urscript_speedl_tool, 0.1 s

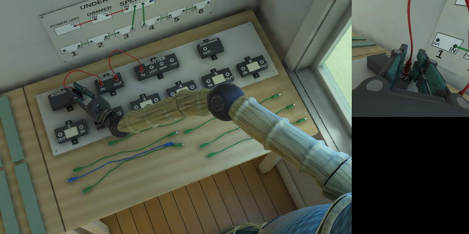R -383 1486 666, -78 -1 62, 62 0 78, 24. Camera 1571, 0 94 35, 100 0 0

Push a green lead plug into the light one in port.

speedl(in_tool([0.004, 0.007, -0.055, 0.00, 0.00, 0.00]), a=5)
rq_move(201)
